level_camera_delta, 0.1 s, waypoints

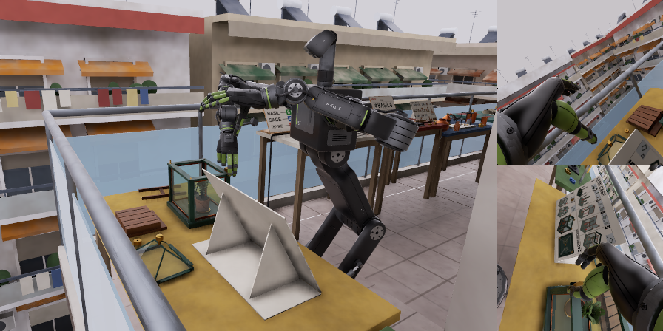R -50 400 1243, -1 100 1, 8 1 -100, 46, tips 16 13 125, 24 73 125, 6 73 125, -10 40 66, -21 39 60. L -75 167 988, -61 78 13, 80 60 9, 96, tips 15 12 123, 21 -106 124, 4 -106 125, -13 -107 122, -28 -104 102. Base. Camera 609, 1 29 96, 100 -3 0

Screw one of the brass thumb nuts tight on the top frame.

R496500487499497500491t499509499i500501500m500500499r500500500l501500500 L500500498500499500500 B500500500
